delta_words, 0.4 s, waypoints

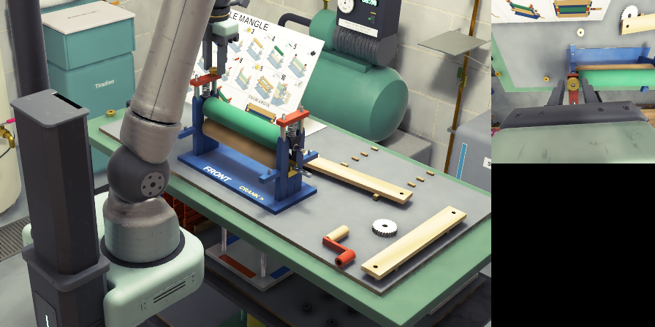R -60 663 1625, -1 100 0, 74 0 -67, 33. Base. Camera 904, 1 50 87, 100 -2 0

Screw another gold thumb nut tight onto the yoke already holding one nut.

R left 47 up 34 away 35 ccw 6 open 8 B500500500
